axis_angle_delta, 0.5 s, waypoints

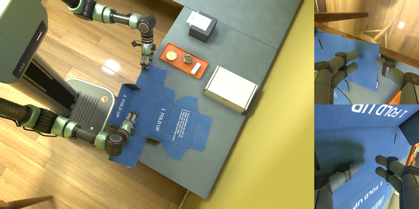R 513 -49 30, 3 68 -73, -8 73 68, 28, tips 0 -22 144, 12 23 147, -12 23 147. L 476 246 27, 14 -43 -89, 4 90 -43, 30, tips 0 24 145, 12 -23 147, -12 -23 146. Base. Camera 713 -256 1198, -10 26 -96, 94 34 -1

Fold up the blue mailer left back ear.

right position: -0.2 -0.1 -1.2; rotation: 0.02 1.00 0.05 0.6; gripper: 5.6; thumb: 0.0 -2.8 0.5; index: 0.0 0.0 0.0; middle: 0.0 0.0 0.0
left position: 0.1 -0.7 1.6; rotation: -0.96 0.03 -0.28 1.7; gripper: 3.1; thumb: 0.0 0.1 0.1; index: 0.0 0.0 0.0; middle: 0.0 0.0 0.0
base: 0.0 0.0 0.0
